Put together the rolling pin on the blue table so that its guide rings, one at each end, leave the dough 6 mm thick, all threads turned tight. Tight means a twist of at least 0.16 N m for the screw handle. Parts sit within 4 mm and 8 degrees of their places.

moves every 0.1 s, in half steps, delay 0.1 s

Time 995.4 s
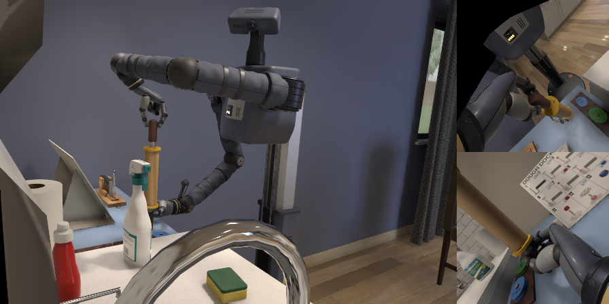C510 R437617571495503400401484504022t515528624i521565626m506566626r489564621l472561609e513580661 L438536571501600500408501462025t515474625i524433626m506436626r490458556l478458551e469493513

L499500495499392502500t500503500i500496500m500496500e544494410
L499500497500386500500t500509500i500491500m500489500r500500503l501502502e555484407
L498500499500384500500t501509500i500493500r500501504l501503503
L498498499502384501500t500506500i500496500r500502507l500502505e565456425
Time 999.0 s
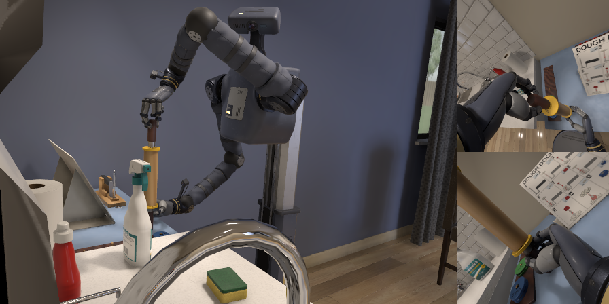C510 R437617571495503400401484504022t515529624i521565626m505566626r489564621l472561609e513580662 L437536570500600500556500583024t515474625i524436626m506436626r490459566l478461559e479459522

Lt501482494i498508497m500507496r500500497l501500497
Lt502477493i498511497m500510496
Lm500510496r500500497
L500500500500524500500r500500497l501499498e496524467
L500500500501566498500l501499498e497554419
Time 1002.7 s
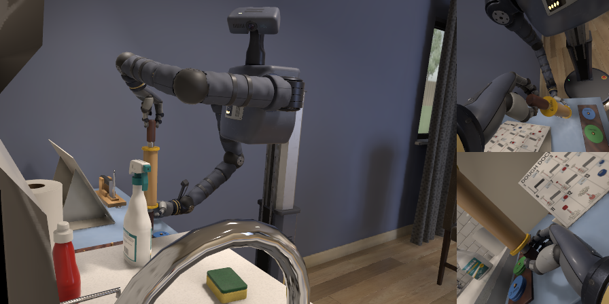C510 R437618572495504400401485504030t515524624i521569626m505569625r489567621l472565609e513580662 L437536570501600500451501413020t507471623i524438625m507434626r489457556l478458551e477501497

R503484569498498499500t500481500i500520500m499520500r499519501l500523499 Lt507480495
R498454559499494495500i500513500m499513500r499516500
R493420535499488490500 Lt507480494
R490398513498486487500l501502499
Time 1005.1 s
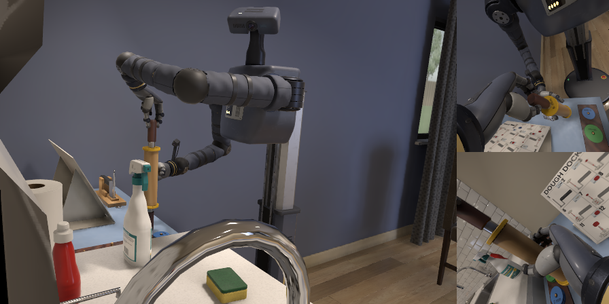C510 R437580570513501401401500487053t515512624i521580625m504581625r487581622l473583611e498571687 L437536570501600500451500413021t516472624i525436625m506436625r489457556l478458551e477501497

Rt500504500i500495500m500495500r500495500
Rt500504500i500495500m500495500r500495500
Rt500499500i500501500m500495500r500495500
Rt500503500i500498500m500499500r500499500
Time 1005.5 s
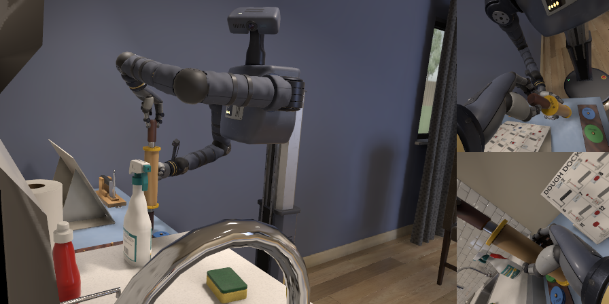C510 R437580570513501401401500487046t515515624i521575625m504576625r487576622l472590609e498571687 L437536570501600500451500413021t516472624i525436625m506436625r489457556l478458551e477501497

Rt501517498i500492499m500497499r500498500
Rt502530493i500485497m500494498r500497499l500499500
Rt503534491i500484496m500492497r500495499
Rt502533491i500482496m500490498l500499500
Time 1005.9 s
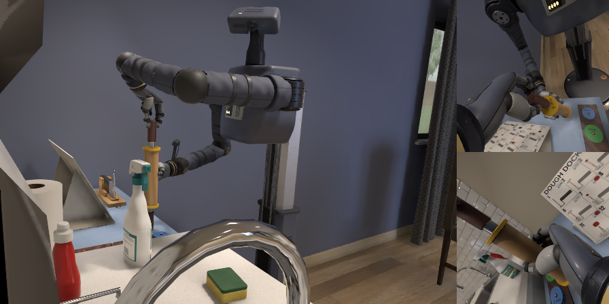C510 R437580570513501401401500487043t515517624i521575625m504575625r487576622l472589609e498571687 L437536570501600500451500413021t516472624i525436625m506436625r489457556l478458551e477501497

Ri500481496r501495499l500498501
Rm500490498l500497501
Rm500490497l500498501
Rl501500500 Lt502483495i498510497m500508497
Lt501494499i499504499m500503499
Lt500501500i500499500m500499500
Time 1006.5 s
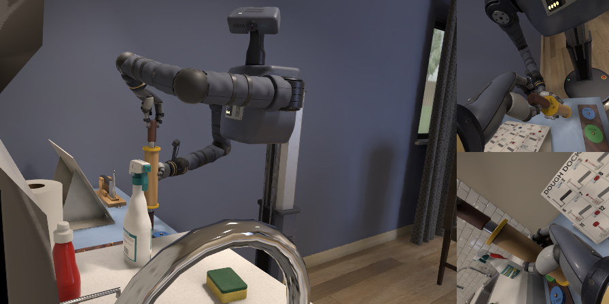C510 R437580570513501401401500487042t515517624i521574625m504575625r488576621l473588610e498571687 L437536570501600500451500413022t516473624i525436625m506436625r489457556l478458551e477501497

Rt502533490l500501500 Lt500502500i500498500m500498500
L500498500t500503500i500497500m500497500
L500486500t500504500i500496500m500496500
L500468500t500510500i500489500m500488500r500501502l500500502
L503446499t500514500i499485500m500484500r500502506l501502505
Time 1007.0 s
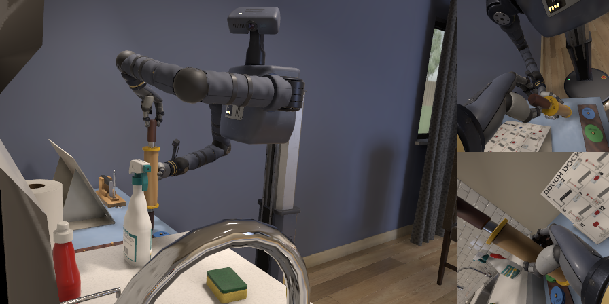C510 R437580570513501401401500487042t515518624i521574625m504575625r488576621l473588610e498571687 L437534570501600500451500413030t516477624i525431626m506432625r489457556l478458551e477501497

R500500500 L505430496500498500500t499511500r500501505l501503505e505460499
R495500497502502497500 L515440471500486500500m500494500r500501503l501502505e521466473
R489498491505506491500 L528460445500472500500r501502503l500500503e546480439
R482498483510510487500 L537482426500466500500r501502504l500500502e564496419
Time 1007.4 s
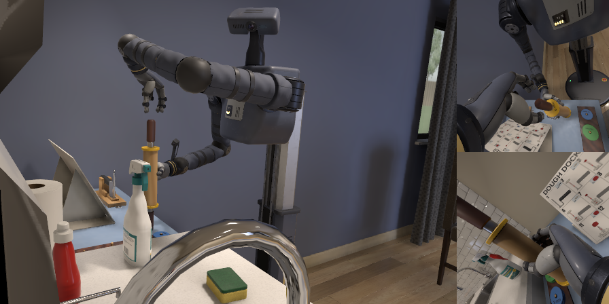C510 R436580570512502401401502488042t516518624i521574625m504575625r488576621l473588610e497571687 L439521566501600500457500410057t515489625i524418626m506417625r490459561l478461557e478494495

R475500476515512483500 L539496419500464500500l500500502e574502418
R467502473517514480500e476516474 L537502422500464500500r500500502e577504425
R462504473520518477500e470522464 L534504432501466498500r500499502l501500501e575504435
R461508475521520476500e471524455 L527502446501472498500
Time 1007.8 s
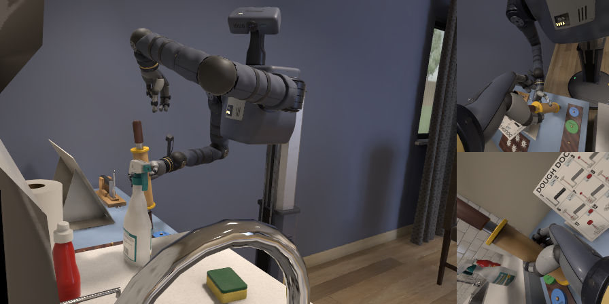C510 R430581565503511401401516498042t515518624i522574625m504575625r488576622l473588610e495574682 L447520550500600500483500402057t515489624i524417626m506417625r490461565l478461559e493494478

R462512473524518475500e470528445 L520502458500480500500
R463516471526518476500e468526437 L516500470500486500500
R466520471528516477500e467526430 L511502478498488499500
R467522473527516479500e468522425 L504502489
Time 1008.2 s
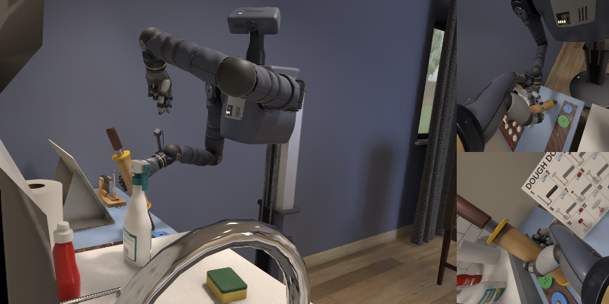C510 R421584559493529405406531516042t515518624i522575626m504575625r488576622l473588610e488579671 L452521541500600501497501400057t515489624i524417626m506417625r491460566l479461559e505494470

R467522473527516479500e465518421 L502500497
R469524474528516480500e464512420
R471526474530514481500e450504428
R474530473530514481500e437496437
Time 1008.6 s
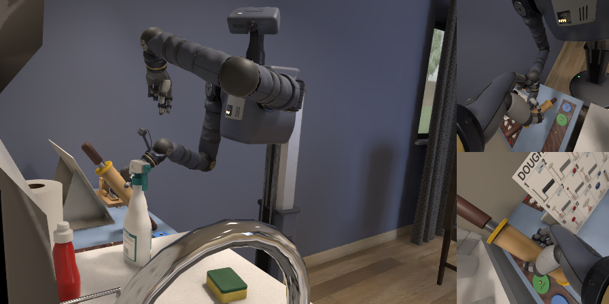C510 R414591554489549414415540534042t515518624i521575626m504575625r488576622l473588610e481583654 L452521541501600500499500400057t515489624i524417626m506417625r491460566l479461559e507494469

R475532476531512483500e431490443
R477536477531512483500e426482449
R479538481532512482500e421474453
R481540482534510483500e424468452
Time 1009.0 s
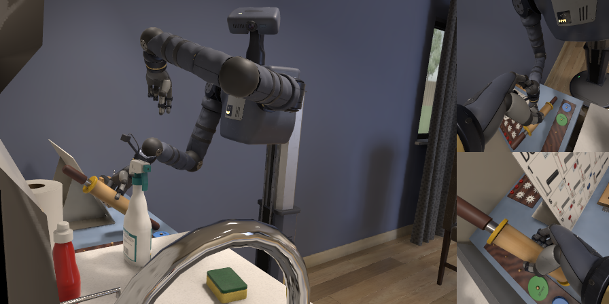C510 R409600549489569428425541551042t515518624i521575626m504575625r488576622l473588610e467581642 L452521540501600500499500400057t515489624i524417626m506417625r491460566l479461559e507494469

R482542483533508484500e439470445
R486544485534508485500e461476437
R489546487535506484500e475478432
R491546488535506484500e484476430
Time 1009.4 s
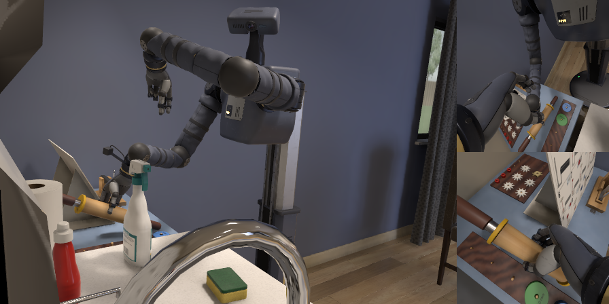C510 R405610546494585448433535565042t515518624i521575626m504575625r488576622l473588610e454575630 L452521540501600500499500400057t515489624i524417626m506417625r491460566l479461559e507494469

R493546489534504485500e486472429
R496542491531502486500e487470432
R500536493530502488500e484466437
R503526495527502490500e482466448
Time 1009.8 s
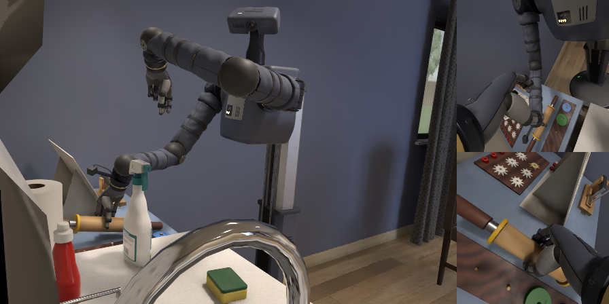C510 R404621544503596471438525575042t515518624i521575626m504575625r488576622l473588610e451570615 L452521540501600500499500400057t515489624i524417626m506417625r491460566l479461559e507494469

R504516498521500492500e484470460
R502510501513500494500e487478471
R500506500509500496500e491482480
R502502501507500497500
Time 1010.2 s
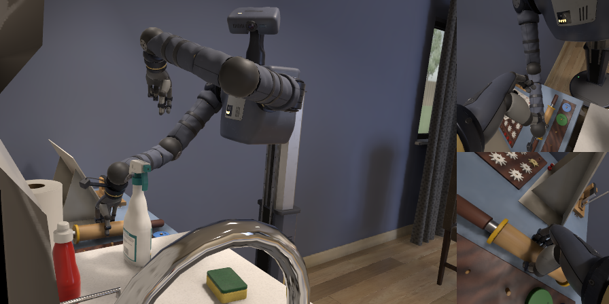C510 R405626544509598485440517578042t516518624i521575626m504575625r488576622l473588610e448563605 L452521540501600500499500400057t515489624i524417626m506417625r491460566l479461559e507494469

R500500500505500499500
Re494490494
hold
hold
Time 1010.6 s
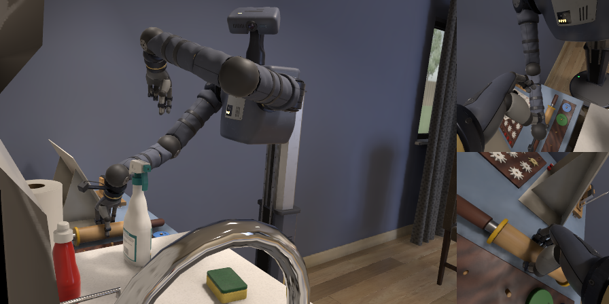C510 R405626544509599487440516579042t516518624i521575626m504575625r488576622l473588610e447561603 L452521540501600500499500400057t515489624i524417626m506417625r491460566l479461559e507494469

hold
hold
hold
R502496501 L502498501
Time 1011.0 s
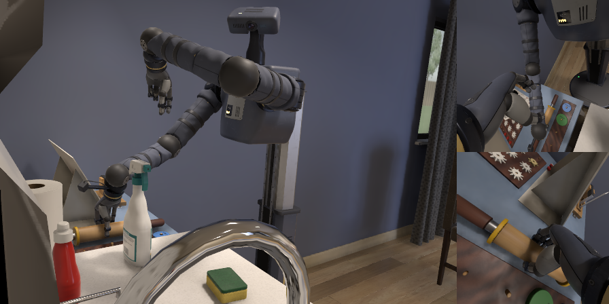C510 R405626544509599487440516578042t516518624i521575626m504575625r488576622l473588610e447561603 L452521540501600500499500400057t515489624i524417626m506417625r491460566l479461559e507494469

R502494501 L506498501
hold
Rt501532491i498480495m501489497 L503498502
hold
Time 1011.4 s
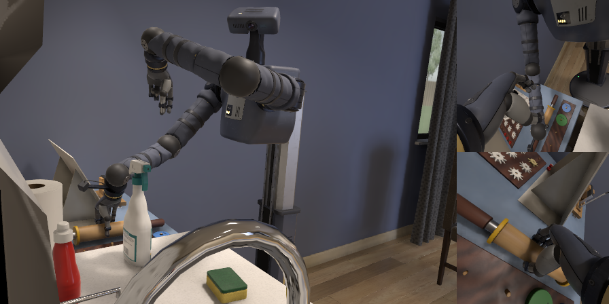C510 R405626544509599487440516578042t516518624i521575626m504575625r488576622l473588610e447561604 L452521541501600500499500400057t515489624i524417626m506417625r491460566l479461559e507494469

hold
hold
hold
Rt500523495i500486497m501493498r500497500
Rt500507499i500496499m500498499r500499500e490494501
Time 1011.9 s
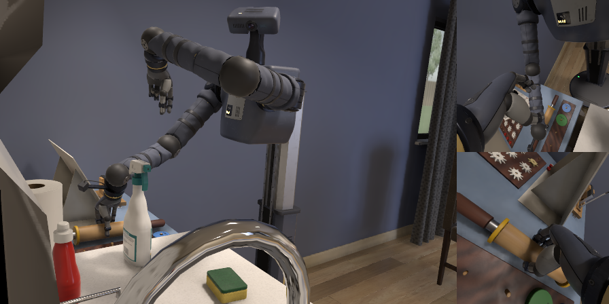C510 R405626544509599487440516578042t516518624i520575625m504575625r488576622l473588610e447561604 L452521541501600500499500400057t515489624i524417626m506417625r491460566l479461559e507494469

Rt500499500i500501500m500501500r500501500
Rt500498500i500502500m500502500r500502500l500502499
Rt500497500i500503500m500503500r500504500l500504499e490494501
R502494501t500496500i500503500m500504500r500505500l500505498
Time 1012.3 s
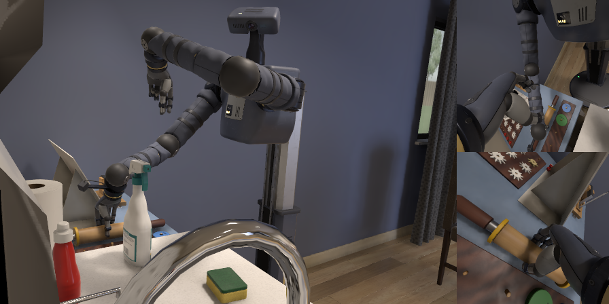C510 R405625544509599487440516578048t516515625i520578626m505577626r488577622l473587610e446560604 L452521541501600500499500400057t515489624i524417626m506417625r491460566l479461559e507494469

R499484502t500489500i500512500m500512500r500512500l500510496e482490508
R497468505i501511500
R498446508t499493500i501508500l499507497
R503430511i501502500l499505498
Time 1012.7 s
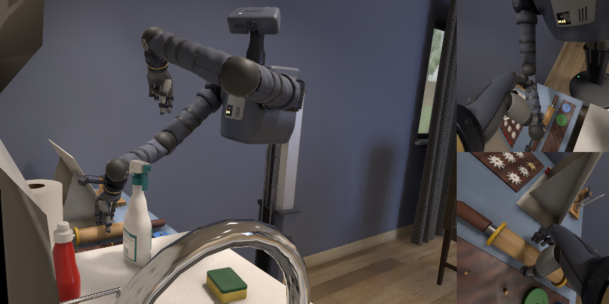C510 R404620545509599487440516578068t516505625i520589626m504588626r488589622l474594607e442558606 L453521541501600500499500400057t515489624i524417626m506417625r491460566l479461559e507494469

R512418512l499503499e477490523
R522414511l499501500e468480523
R525426508t500501500l499497501e446452521
R521446508l500495502e439438517
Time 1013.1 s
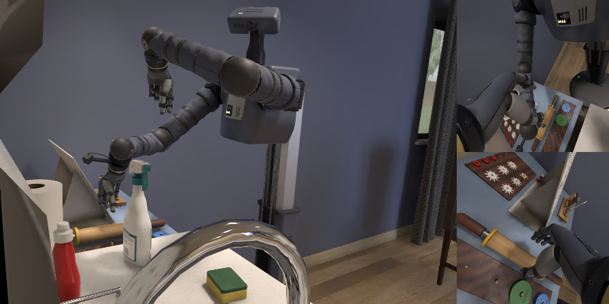C510 R408603547509599487440516578071t515504625i521590626m505590625r488590622l472596607e437556611 L453521541500600500499500400057t515489624i524417626m506417625r491460566l479461559e507494469

R515464506e452444511
R513474505e469460505
R507486504e485478502
hold
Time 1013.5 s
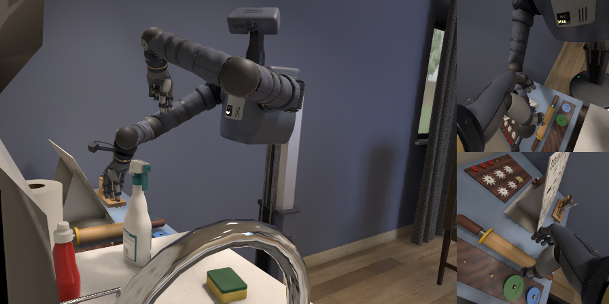C510 R411596548509599487440515578070t515504625i521589626m505590625r488590622l473592608e426545614 L452521541501600500499500400057t515489624i524417626m506417625r491460566l479461559e507494469

R500500500
hold
hold
hold
